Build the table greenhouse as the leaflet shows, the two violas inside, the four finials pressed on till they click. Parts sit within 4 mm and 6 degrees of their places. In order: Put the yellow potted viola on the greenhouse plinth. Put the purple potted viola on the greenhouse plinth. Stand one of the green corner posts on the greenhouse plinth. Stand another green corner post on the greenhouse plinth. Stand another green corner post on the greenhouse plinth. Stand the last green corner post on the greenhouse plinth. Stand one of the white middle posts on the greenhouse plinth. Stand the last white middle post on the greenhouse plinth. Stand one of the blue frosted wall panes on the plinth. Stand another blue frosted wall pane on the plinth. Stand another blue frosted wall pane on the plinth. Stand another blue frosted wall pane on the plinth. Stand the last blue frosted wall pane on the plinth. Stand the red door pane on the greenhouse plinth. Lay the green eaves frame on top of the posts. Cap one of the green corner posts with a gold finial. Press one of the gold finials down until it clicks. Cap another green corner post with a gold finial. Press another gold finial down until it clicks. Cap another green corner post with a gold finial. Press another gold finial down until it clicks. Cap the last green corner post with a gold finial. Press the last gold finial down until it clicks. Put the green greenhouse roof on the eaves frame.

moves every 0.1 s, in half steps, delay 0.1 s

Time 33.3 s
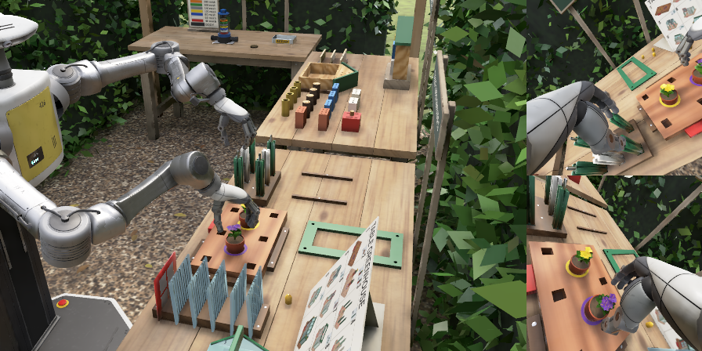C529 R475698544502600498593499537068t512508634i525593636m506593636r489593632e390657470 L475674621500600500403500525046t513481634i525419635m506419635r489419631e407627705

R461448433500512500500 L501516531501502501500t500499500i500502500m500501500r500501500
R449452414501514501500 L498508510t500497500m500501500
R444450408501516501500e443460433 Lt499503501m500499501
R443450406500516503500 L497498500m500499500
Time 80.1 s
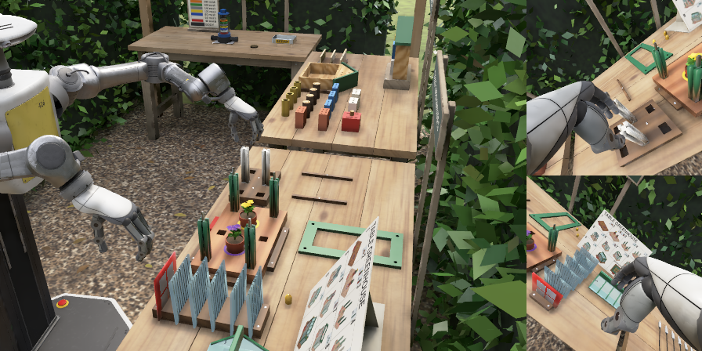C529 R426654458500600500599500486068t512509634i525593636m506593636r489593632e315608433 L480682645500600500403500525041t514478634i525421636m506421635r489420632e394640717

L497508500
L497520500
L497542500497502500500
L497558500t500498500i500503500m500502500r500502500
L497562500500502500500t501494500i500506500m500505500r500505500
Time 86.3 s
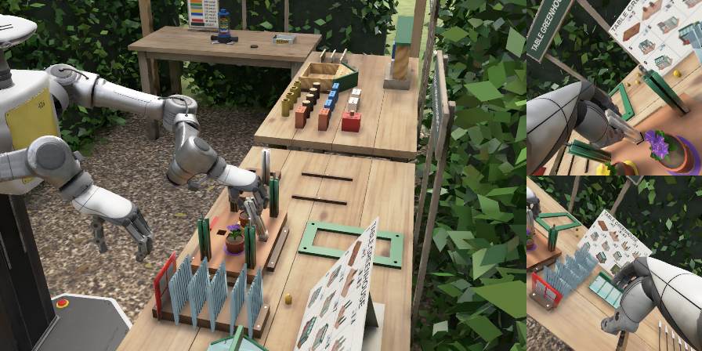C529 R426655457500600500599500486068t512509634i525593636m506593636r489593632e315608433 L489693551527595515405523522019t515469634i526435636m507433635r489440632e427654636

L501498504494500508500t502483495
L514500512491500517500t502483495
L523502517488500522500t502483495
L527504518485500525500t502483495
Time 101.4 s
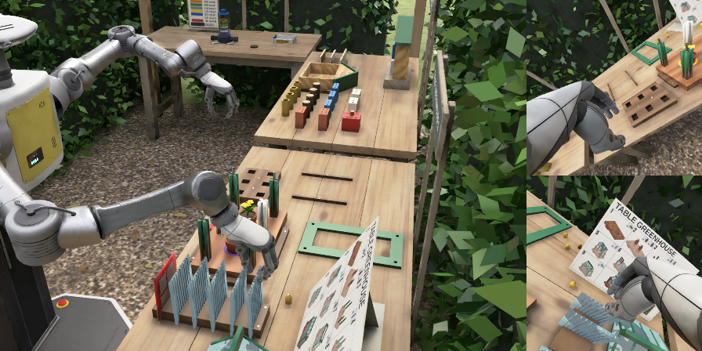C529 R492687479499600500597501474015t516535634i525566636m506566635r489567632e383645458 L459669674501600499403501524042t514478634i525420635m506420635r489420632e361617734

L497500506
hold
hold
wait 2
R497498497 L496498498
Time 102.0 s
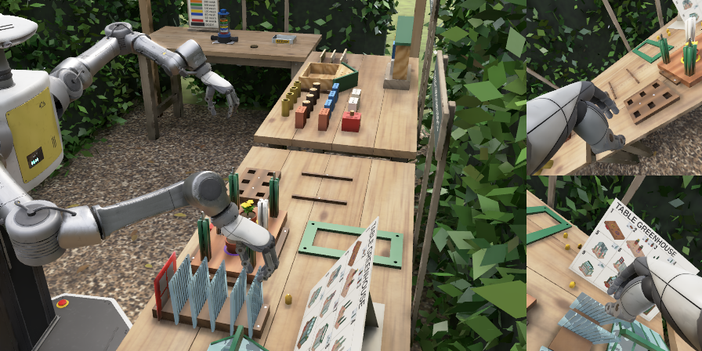C529 R492687479499600500597501474015t516535634i525566636m506566635r489567632e383645458 L458670676500600499403501524042t514478634i525420635m506420635r489420632e360617734

L494498497
R497498497
hold
hold
hold
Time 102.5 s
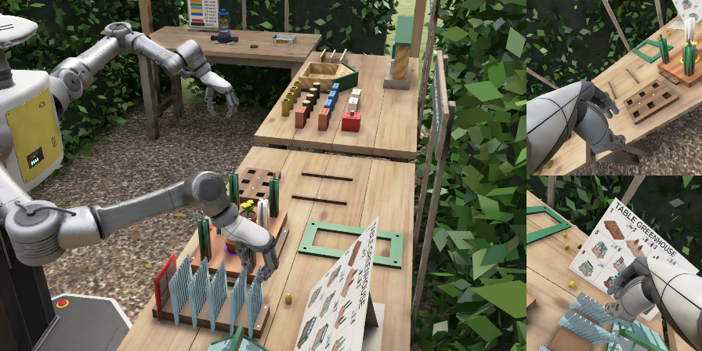C529 R492687479499600500597501474015t516535634i525566636m506566635r489567632e383645458 L458670675500600499403501524042t514478634i525420635m506420635r489420632e360617734

R494510500
R492526500
R490546501 L499498499
R493556501t500501500i500497500m500499500r500497500
R494548500t501504500i500494500m500495500r500494500
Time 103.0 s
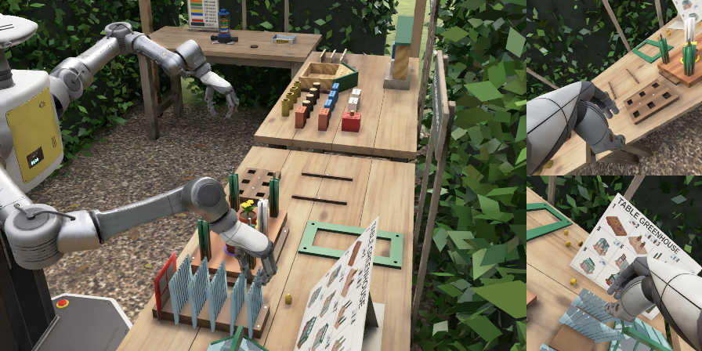C529 R491692479499600500597501474015t516535634i525566636m506566635r489567632e382648457 L458670675500600499403501524042t514478634i525420635m506420635r489420632e360617734

R494532500e498516504
R497514500500502497500t501504500i500494499m500495500r500494500e500506503
Rt501504500i500494499m500495500r500494500
R497498500500500500500i500495500m500495500
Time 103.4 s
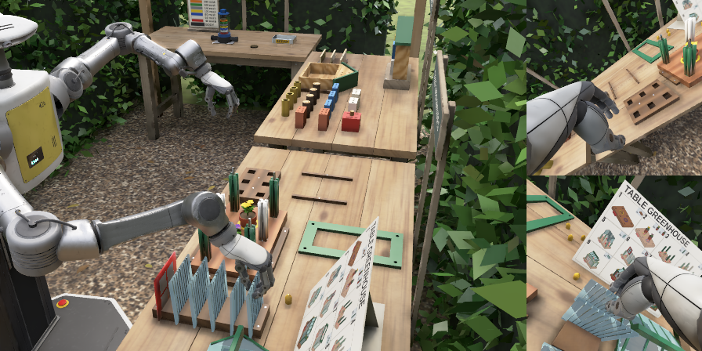C529 R491700479500600500596500473004t517540634i525559635m506561635r489559632e381652458 L458670675501600499403501524042t514478634i525420635m506420635r489420632e360617734

Rt500499500i500498500m500495500
Rt500505498i499499499m500500499 L497498500
Rt501511496i499497498m500500499r500497499
Rt502516494i499495497m500499498
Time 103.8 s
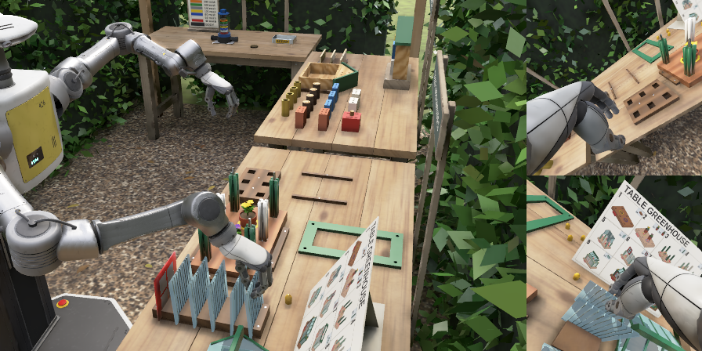C529 R491700479500600500596500473002t517539634i525557635m506557635r489556632e381651458 L458670675500600499403501524042t514478634i525420635m506420635r489420632e360617734

Rt501514495i499494497
R497496500t501513496m500497499r500496498
R497486500t501513496
R497470500t501513496i499494498
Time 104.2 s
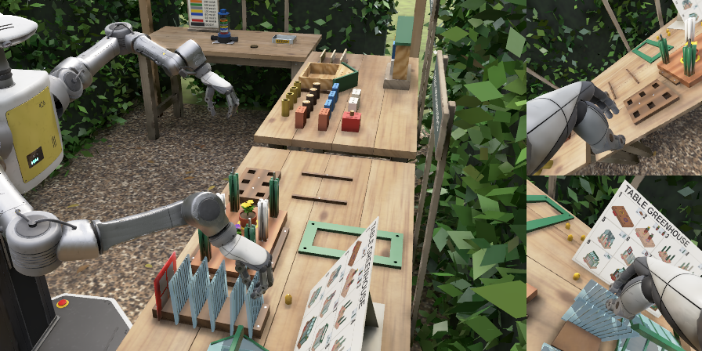C529 R491700479500600500596500474000t517541634i524557634m507558635r489557632e381651457 L458670675500600499403501524042t514478634i525420635m506420635r489420632e360617734

R499446501t501513496
R500428506t501513496
R503418530t501513496
R504418558t501512496i498492497r500498499
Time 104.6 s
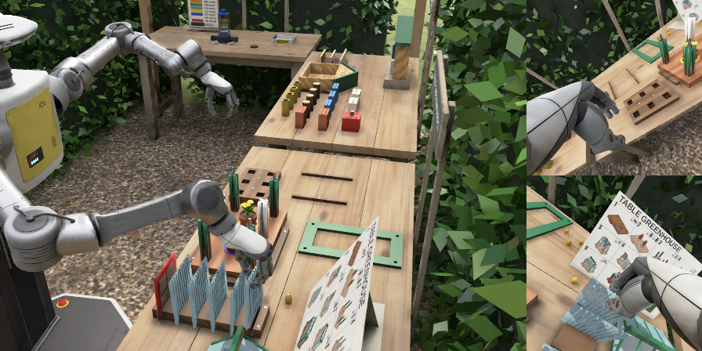C529 R491689480500600500596500473000t517542634i525558635m507557635r489555631e382645457 L458670675500600499403501524042t514478634i525420635m506420635r489420632e360617734

R507424583t501512496e537466532
R508432592499500499500t501512496e543468539
R506440599t501512496i499492497e542472543
R506442599500500497500t500512496
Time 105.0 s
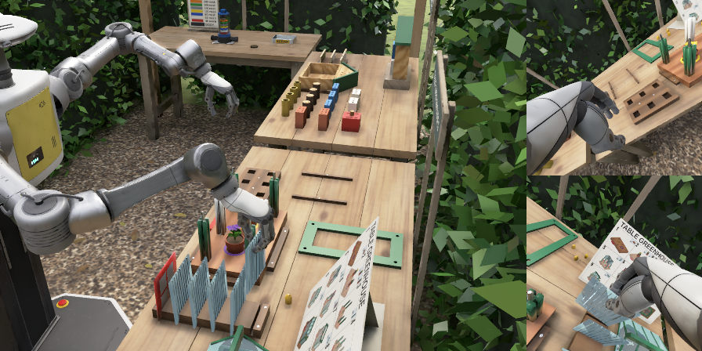C529 R492674497501600499596499473000t517542634i524558635m507557635r489555631e390639464 L458670675500600499403501524042t514478634i525420635m506420635r489420632e360617734

R506446602499500496500t500512496
R506450602499500496500t500512496
R504452604497500494500t500512496
R503454605497498494500t500512496
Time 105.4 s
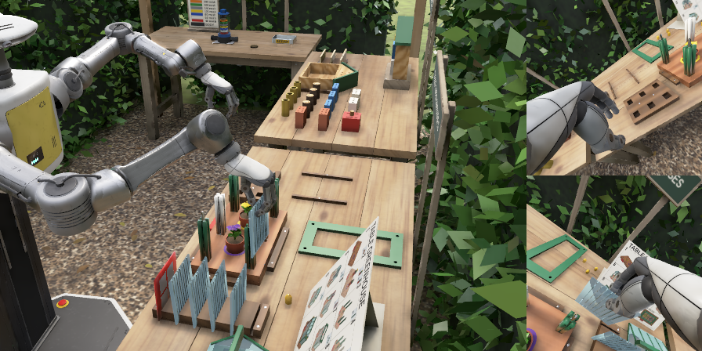C529 R494664518503600498596496473000t517542634i525558635m507557635r489555631e398635475 L458670675500600499403501524042t514478634i525420635m506420635r489420632e360617734

R502456606496498493500t500512496e542476567
R502460606496500493500t500512496e540472571
R502462606496500493500t500512496
R501466609496500493500t500512496r500499499
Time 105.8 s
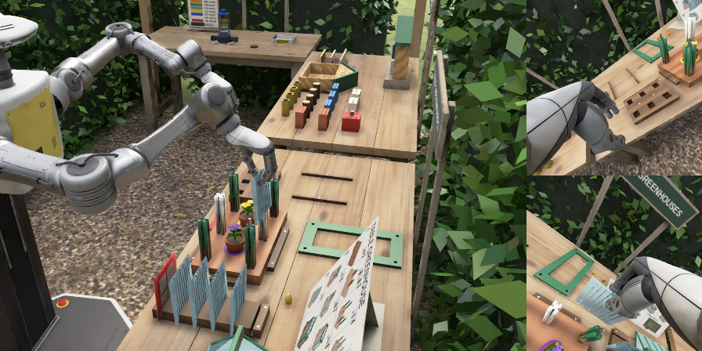C529 R495655540508600496596491474000t517542634i525558635m507557635r489555631e405630489 L458670675500600499403501524042t514478634i525420635m506420635r489420632e360617734

R500472610495498491500t500512496
R499476609495498488500t500512496
R496488603495498488500t500512496
R495500590496500490500t500512496r500499500e518496570
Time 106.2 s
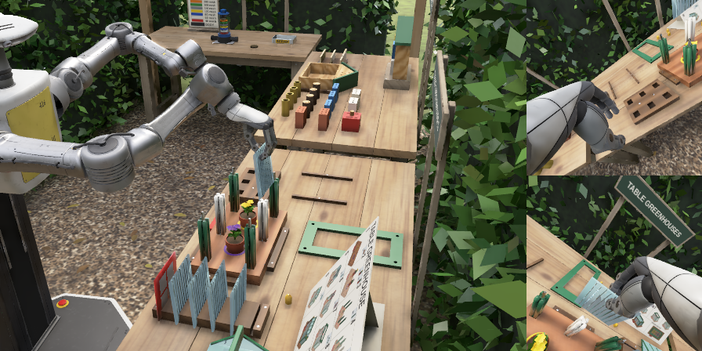C529 R495650563515599492595484475000t517542634i525558635m507557635r489556631e411628506 L458670675500600499403501524042t514478634i525420635m506420635r489420632e360617734

R495512561496500493500t500512496
R497516530t500512496
R498516507t500512496r500498499
Rt500512496
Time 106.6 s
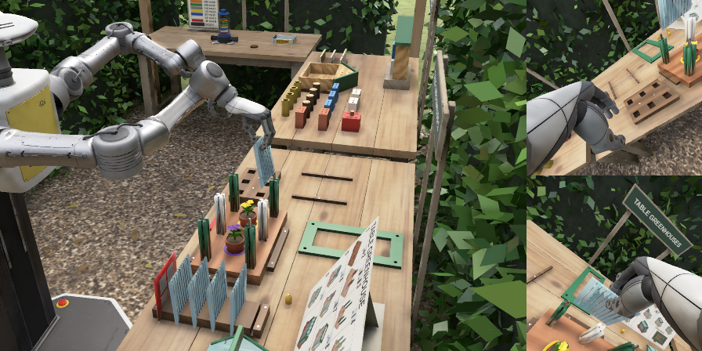C529 R495652574518598490595479475000t517542634i525558635m507557635r489557632e412628512 L458670676500600499403501524042t514478634i525420635m506420635r489420632e360616734

Rt500512496
Rt500512496
R496498498t499512496
R494504497500496497500t499512496
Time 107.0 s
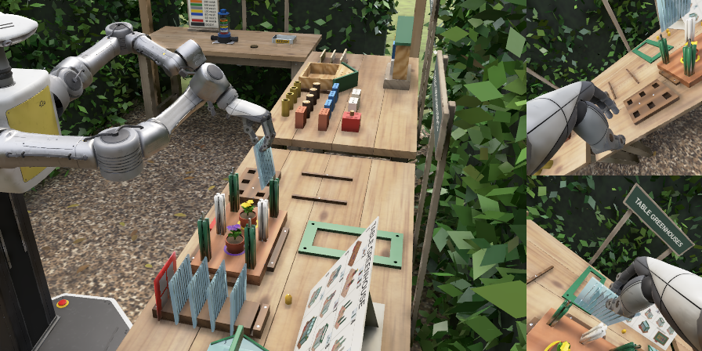C529 R495653574519598490595479476000t517542634i525558635m507557635r489556631e412629512 L458670675500600499403501524042t514478634i525420635m506420635r489420632e360616734

R496510496499494496500t499512496
R495516494497492497500t499512496
R496520496497490497500t499512496
R494522497t499512496
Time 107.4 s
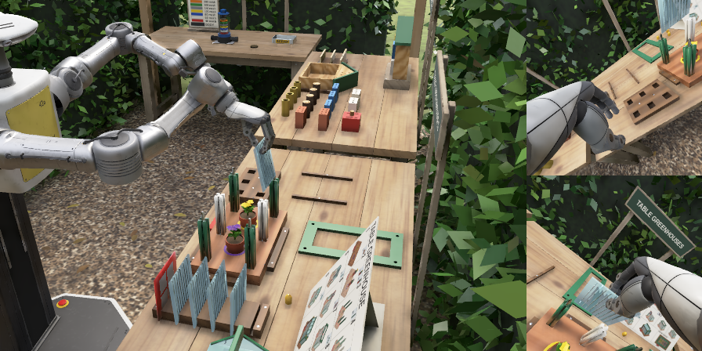C529 R495655574521597490595478479000t517542634i525558635m507557635r489556631e412630510 L458670675500600499403501524042t514478634i525420635m506420635r489420632e360616734

R496520498t499512496
R499514499t499512496
R497510500t499512496
R497506500503500500500t499512496
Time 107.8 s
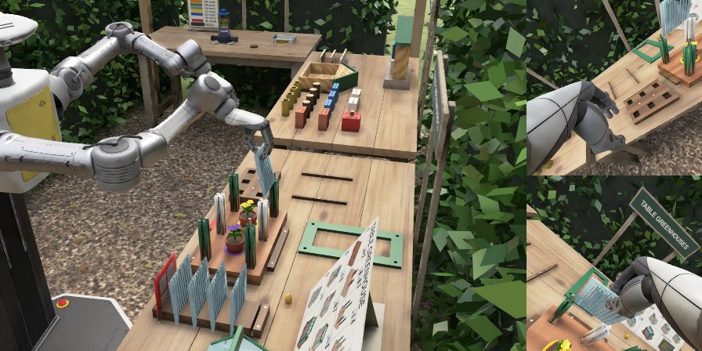C529 R495660574522597490596477482000t517542634i525558635m507557635r489556631e411634509 L458670675500600499403501524042t514478634i525420635m506420635r489420632e360616734

R497502500504500499500t499512496
R497502494506500497500t499512496
R495500491509500498500t499512496
R490500492t499512496
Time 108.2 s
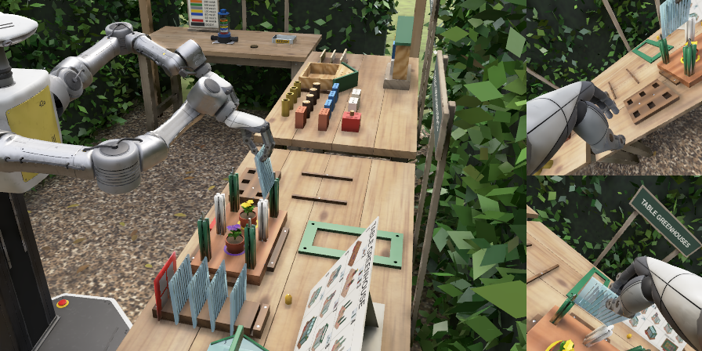C529 R495661574522597492595477482000t517542634i525558635m507557635r489556631e411635508 L458670675500600499403501524042t514478634i525420635m506420635r489420632e360616734

R490498495504500504500t499512496r500499500
R505500493505500514500t499512496
R520502490507500523500t499512496
R529508487507500526500t499512496r500498499
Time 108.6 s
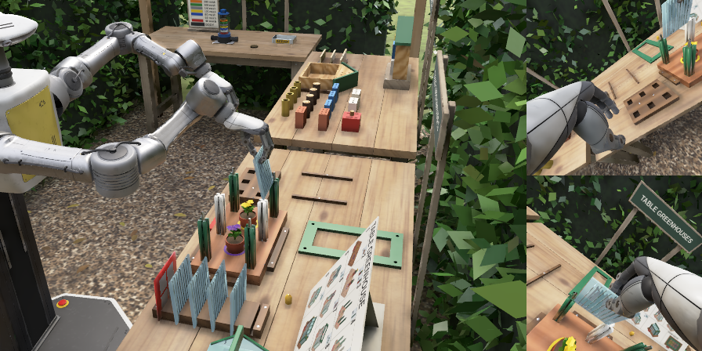C529 R495662573519598496596481481000t517542634i525558635m507557635r489556632e411636507 L458670675501600499403501524042t514478634i525420635m506420635r489420632e360616734

R527510489506500522500t499512496
R516506491504500513500t498512496
Rt498512496
Rt498512496
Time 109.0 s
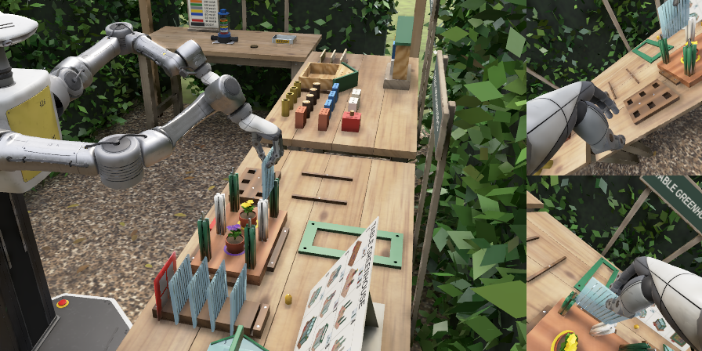C529 R500664571503600500598497480000t517542634i525558635m507557635r489556631e412633512 L458670675500600499403501524042t514478634i525420635m506420635r489420632e360616734

R497496497501500499500t498512496
Rt498512496
R499500499t498512496
R499510499t498512496e503502506
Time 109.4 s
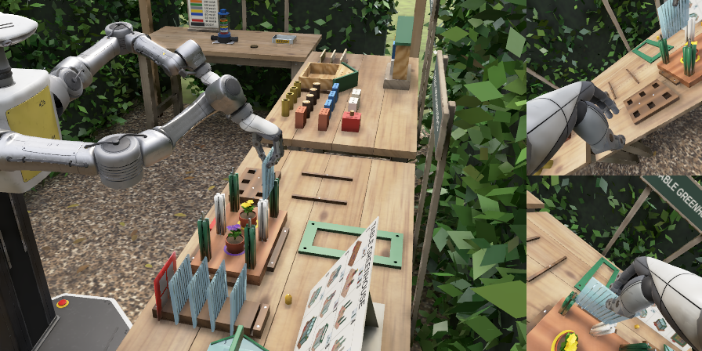C529 R500664571503600501598497480000t517542634i525558635m507557635r489556631e412633512 L458670675500600499403501524042t514478634i525420635m506420635r489420632e360616734

R499524499t498512496e501510504
R500550497500500503500t498512496e497526506
R500572497500498503500t498512496e498538507
R499592499t498512496e496550504
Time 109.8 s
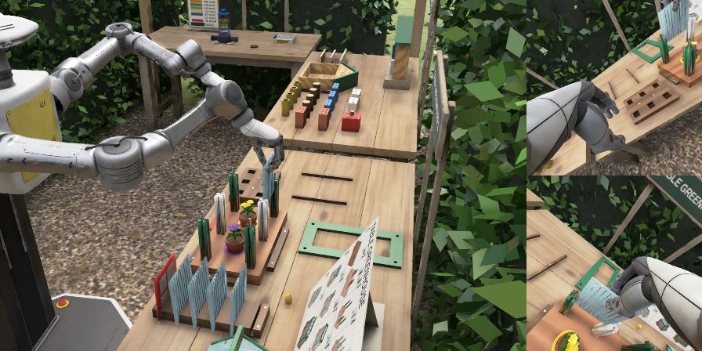C529 R500671571502600500598498481000t517542634i525558635m507557635r489556631e412638512 L458669675501600499403501524042t514478634i525420635m506420635r489420632e360616734

R499594499t498512496
R496578498t498512496
R496556498t498512496
R496534498501500499500t498512496
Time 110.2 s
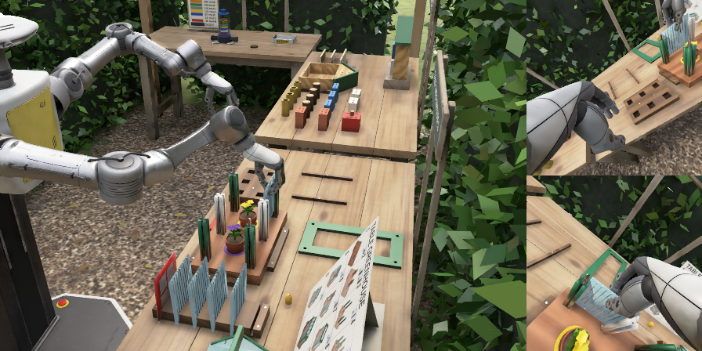C529 R500688571501600500598499481000t517542634i525558635m507557635r489556631e411645512 L458670675500600499403501524042t514478634i525420635m506420635r489420632e360617734

R496522498t498512496
Rt498512496
Rt498512496r500499500
Rt498512496
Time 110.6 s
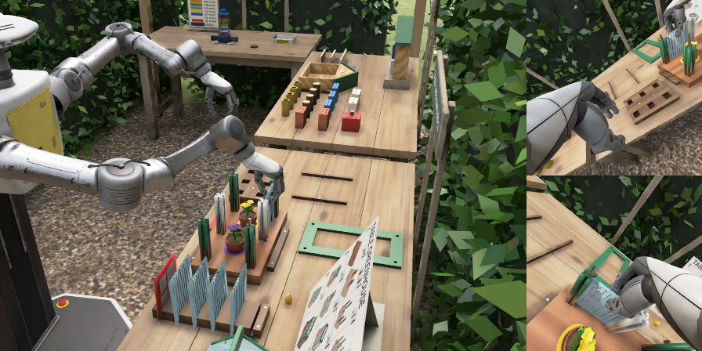C529 R500693571502600501598498481000t517542634i525558635m507557635r489556631e410649512 L458670675500600499403501524042t514478634i525420635m506420635r489420632e360617734

Rt498512496
R499502499t498509497i499494498m500498499
Rt499503499i500498499m500499500
Rt500499500i500501500m500501500r500501500
R497500497
Rt500499500i500501500m500501500r500502500
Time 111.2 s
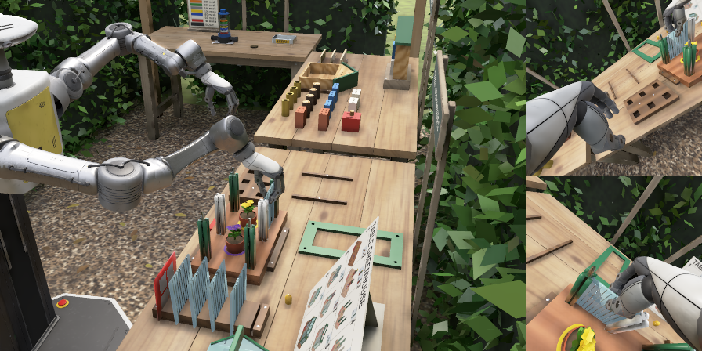C529 R500693571502600501598498481002t517540634i525559635m507558635r489557632e410649512 L458670675500600499403501524042t514478634i525420635m506420635r489420632e360617734

R497494497500498500500i500501500m500502500
R496490498t500497500i500503500m500503500r500503500
R497478500t499494500i500507500m500508500r500508500
R496466498t500499500i500502500m500502500r500505500
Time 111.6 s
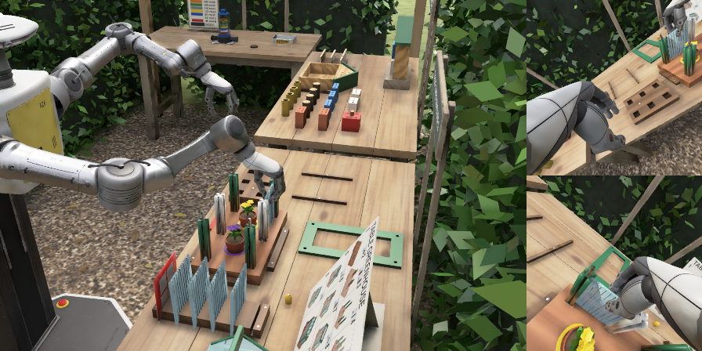C529 R500692571502600501598498482009t516537634i525562635m507562635r489561632e410648511 L458670675500600499403501524042t514478634i525420635m506420635r489420632e360617734

R496446496t500497500i500503500m500504500r500506500
R495432486t500499500i500502500e506462495
R488432457500502500500e499460466
R480444421
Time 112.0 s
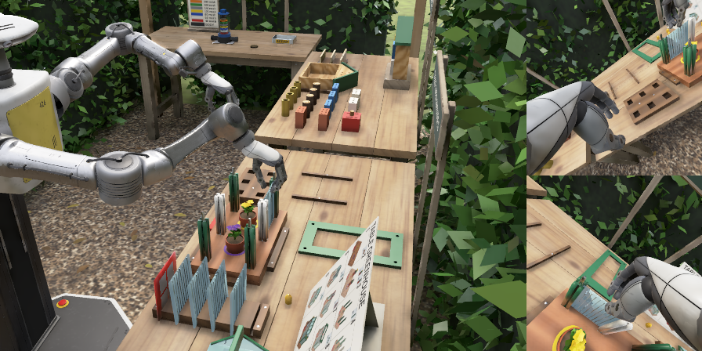C529 R500680568502600500598498482014t516535634i525566635m507566635r489567632e410642508 L458670676500600499403501524042t514478634i525420635m506420635r489420632e360617734

R473462395501504501500
R472476385
R471488384500504503500
R472492385e463496417
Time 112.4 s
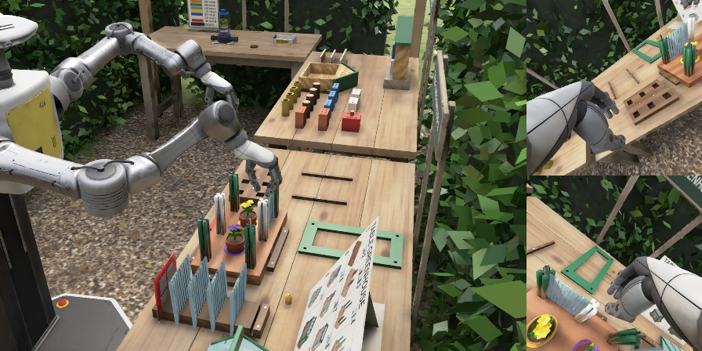C529 R495674549502600501598498480015t516535634i525566635m507566635r489567632e407641494 L458670675500600499403501524042t514478634i525420635m506420635r489420632e360617734

R471496387499502501500e459494419
R472498385499502501500
R471506384500504503500
R472508385
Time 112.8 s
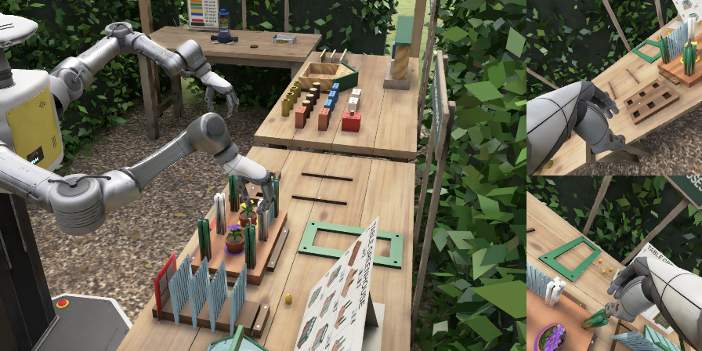C529 R490674523501600500597499478015t516535634i525566635m507566635r489567632e396641472 L458670675500600499403501524042t514478634i525420635m506420635r489420632e360617734

R472512385500504500500
R471514387500504500500e447498438
R472520388e446500443
R472524391499502501500
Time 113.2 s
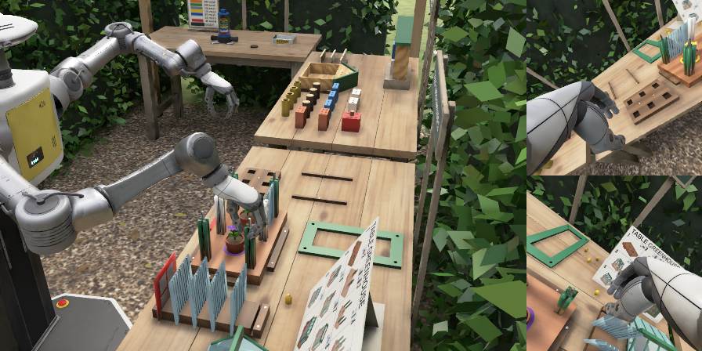C529 R485678500501600500597499476015t516535634i525566635m507566635r489567632e384641458 L458670675500600499403501524042t514478634i525420635m506420635r489420632e360617734

R474534400499504501500
R478540415
R486538445
R493530474
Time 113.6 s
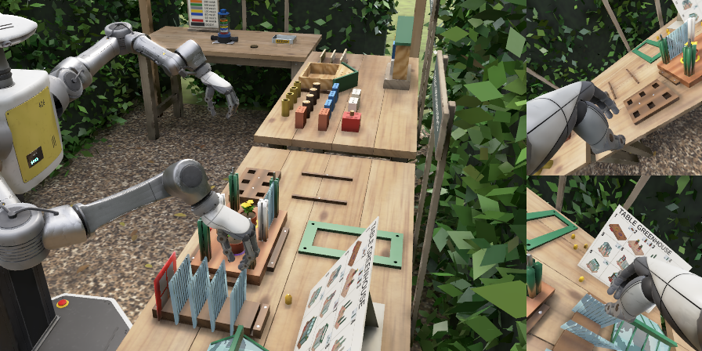C529 R481684484500600500597500474015t516535634i525566635m507566635r489567632e376643452 L458670675500600499403501524042t514478634i525420635m506420635r489420632e360617734

R498516491
hold
hold
hold
R497510500
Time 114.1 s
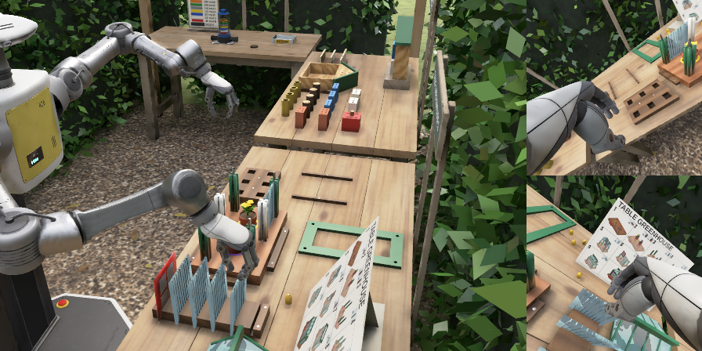C529 R481688482500600500597500474015t516535634i525566635m507566635r489567632e375645451 L458670675500600499403501524042t514478634i525420635m506420635r489420632e360617734

R499524501
R501544501
R500554500t500502500i500499500m500499500r500497500
R500546500t501505500i500495500m500495500r500494500
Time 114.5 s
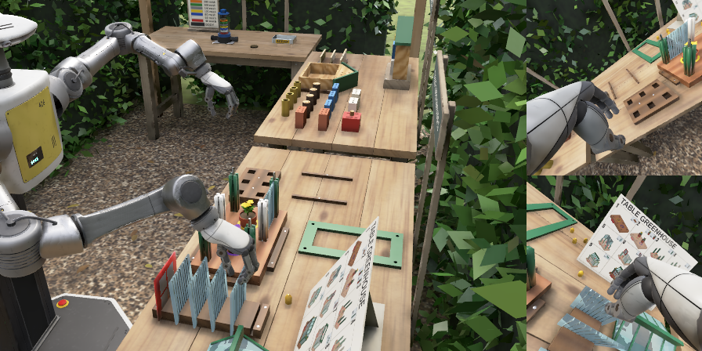C529 R481694482500600500597500474015t516535634i525566635m507566635r489567632e375649452 L458670675500600499403501524042t514478634i525420635m506420635r489420632e360617734

R497532500r500494500e504510504
R497512500t501504500i500495500m500495500r500494499e501502501
Rt501504500i500495500m500495500r500494499
Rt501504500i500495500m500495500
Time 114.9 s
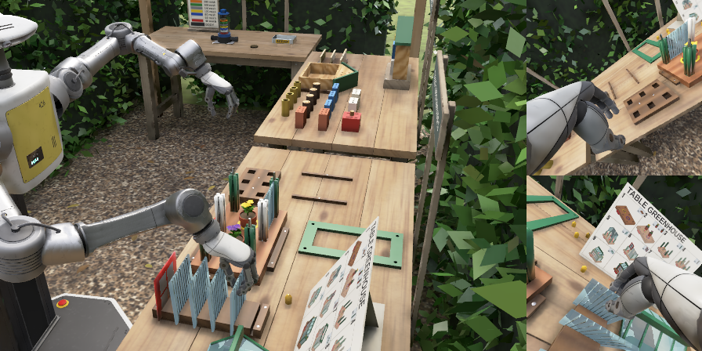C529 R481700482500600500597500474004t517540634i525561635m507560635r489559631e374651452 L458670675500600499403501524042t514478634i525420635m506420635r489420632e360617734

Rt500499500i500495500m500495500r499500500
Rt500505498i500498499m500500499r500499500
Rt501511496i499497498m499499499r500498499
Rt502517494i499495497m499499498
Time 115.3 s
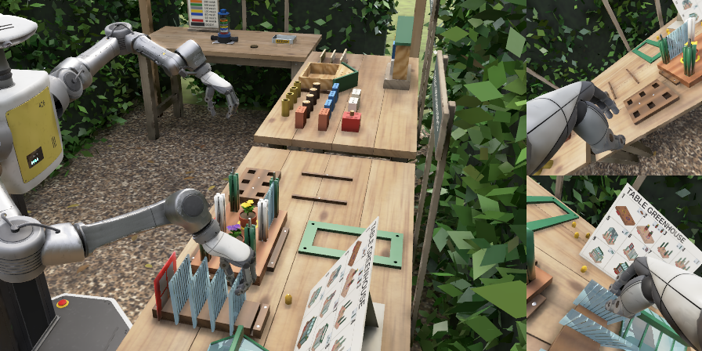C529 R481700482500600500597500474001t517539635i525557636m507557636r488558631e374651452 L458670675500600499403501524042t514478634i525420635m506420635r489420632e360617734

Rt501514495m500497498
R497496500t501513495i499493497m500496498
R497486500t501513496
R499472499t501513496
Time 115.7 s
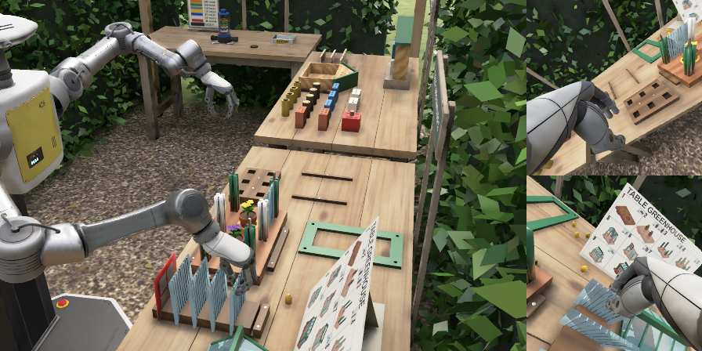C529 R481700482500600500597500474000t517542634i525557635m507558635r488558631e374650452 L458670675500600499403501524042t514478634i525420635m506420635r489420632e360617734

R500452500t501513496
R504438504t501513496
R517432519t501513496
R535434539t501513495
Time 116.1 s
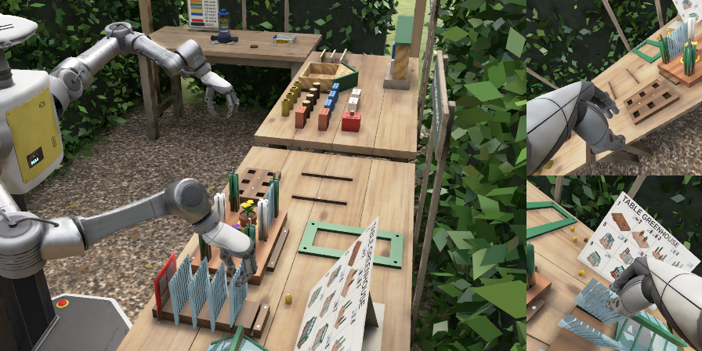C529 R482690483500600500597500474000t517542634i525558635m506558635r489557631e377646452 L458670675500600499403501524042t514478634i525420635m506420635r489420632e360617734

R548434556t501513495
R552432566500500497500t501513495
R547428573500500494500t501513495e562464557
R540428577500500494500t501513496
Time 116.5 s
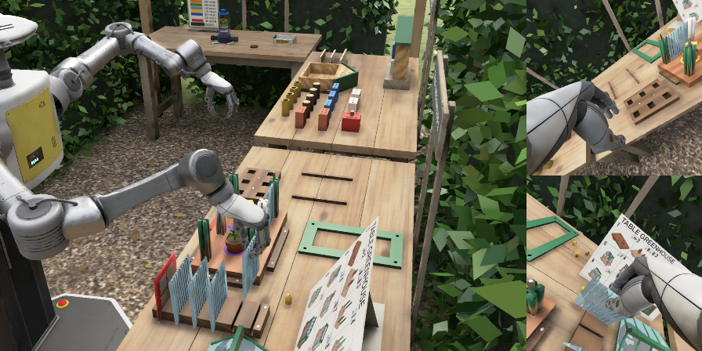C529 R491678493500600500597500474000t517542634i525558635m506558635r489557631e386642460 L458670675500600499403501524042t514478634i525420635m506420635r489420632e360617734

R527428581500502492500t501513496
R515430586500500492500t501513496
R500434589499500490500t501513495
R484436593499500487500t501513495i498493497
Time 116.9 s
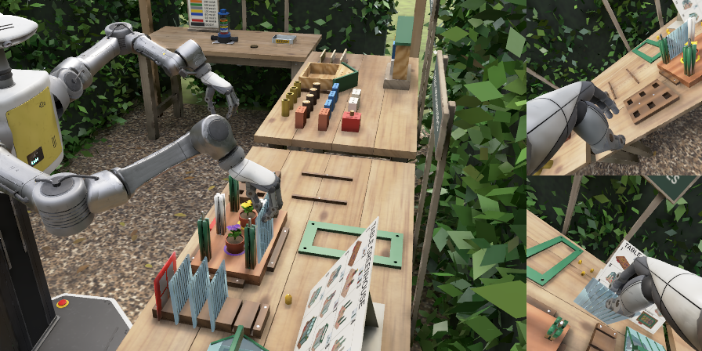C529 R497662512506600500596495474000t517542634i525558635m506558635r488557631e396634472 L458670675500600499403501524042t514478634i525420635m506420635r489420632e360617734

R468444593501500486500t501513495
R458452591501500486500t500512495e513488521
R455468584501500486500t500512495i498492497r500498499
R455484576499500487500t500512496
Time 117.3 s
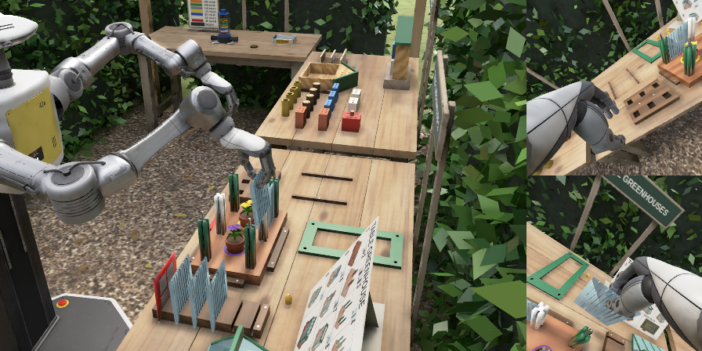C529 R493653529514599500595486473000t517543634i525558635m506558635r489557631e398632475 L458670675500600499403501524042t514478634i525420635m506420635r489420632e360617734

R468504551500500492500t500512496
R483514526t500512496m500497499
R493514507t500513496
Rt500513496
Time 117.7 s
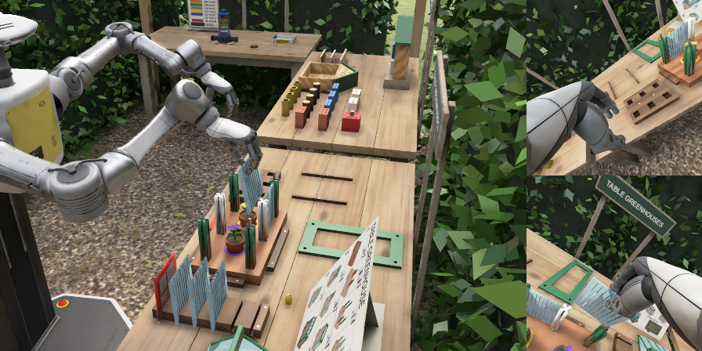C529 R486652540521598500594479473000t517542634i524558635m506558635r488557631e400634478 L458670675500600499403501524042t514478634i525420635m506420635r489420632e360617734

Rt500512495
Rt500512495
Rt500512495
R497502500499498499500t500512496
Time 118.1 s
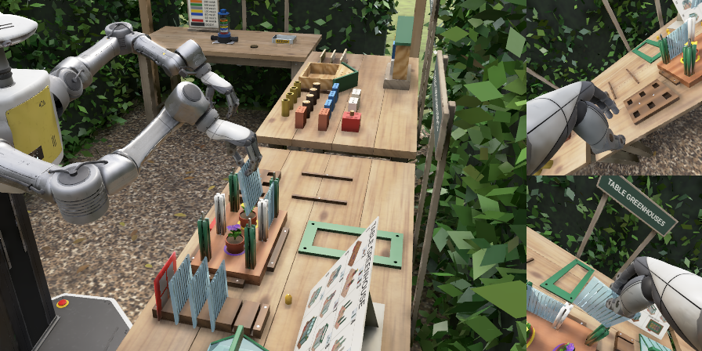C529 R486653540521598500594480473000t517542634i524558635m507558635r488557631e400634478 L458670675500600499403501524042t514478634i525420635m506420635r489420632e360616734

R496508498497496497500t500512496
R496514498496492493500t500512496
R496516498496490493500t500512496
R494516497496490493500t500512496
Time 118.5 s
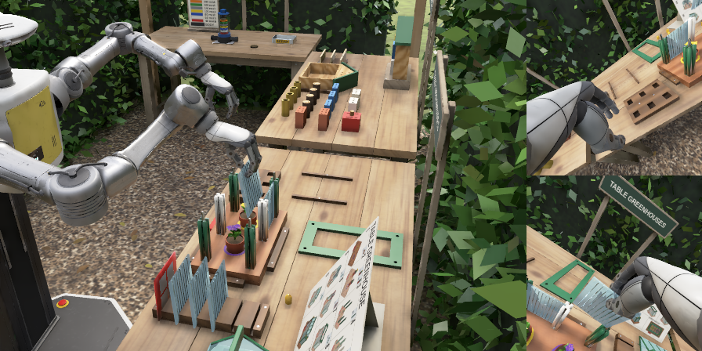C529 R486655541523597499594477476000t517542634i524558635m507558635r488557631e399636477 L458670675500600499403501524042t514478634i525420635m506420635r489420632e360616734

R494514500497492494500t499512496
R496516498t499512496
R496516498t499512496
R497514497t499512496r500499500
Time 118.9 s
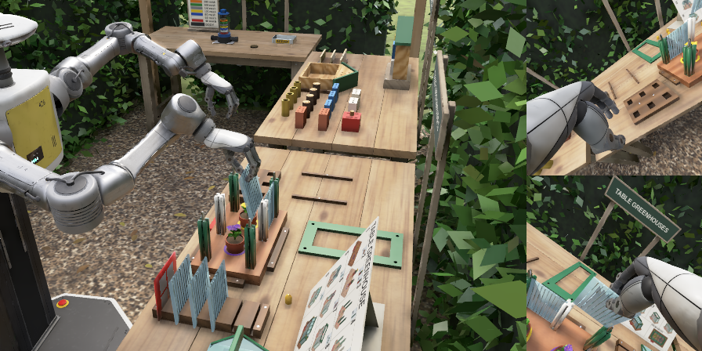C529 R486659541527596498595473482000t517542634i524558635m507558635r488557631e397639475 L458670675500600499403501524042t514478634i525420635m506420635r489420632e360616734

R497510497t499512496
R497506497499500501500t499512496
R497502497496500501500t499512496r500498499
R499500501493500501500t499512496m500497498
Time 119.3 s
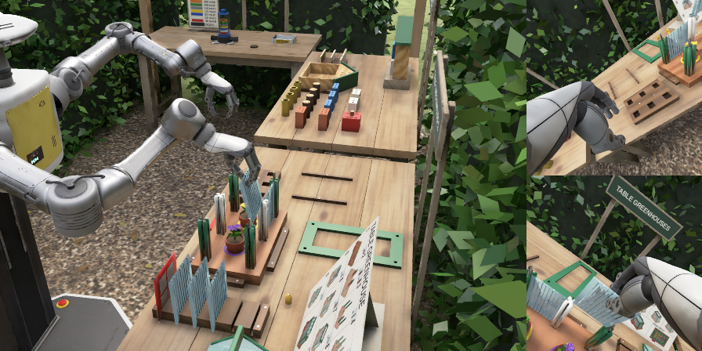C529 R486661540527596498595473482000t517542634i524558635m507558635r488557631e397640475 L458670675500600499403501524042t514478634i525420635m506420635r489420632e360616734

R498502504493500501500t499512496
R495500507496500504500t499512495e509486510
R494500505498500507500t499512496r500499500e507486507
R504498499504500513500t499512496
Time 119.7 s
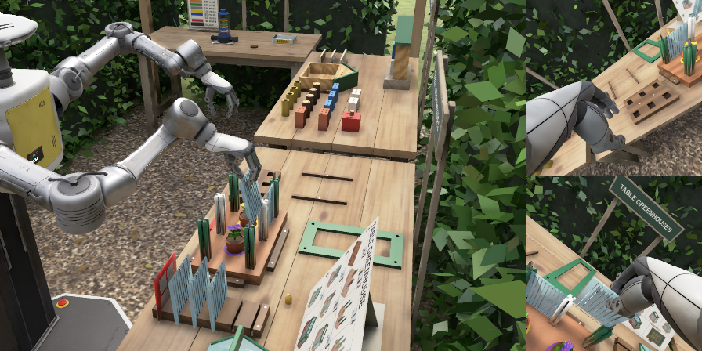C529 R486662541525597494595474483000t517542634i524558635m507557635r488556631e398639476 L458670675500600499403501524042t514478634i525420635m506420635r489420632e360617734

R520500493506500522500t499512496
R529506490509500525500t499512496i499493498
R530512492507500523500t499512496r500498499
R519508494505500514500t498512496
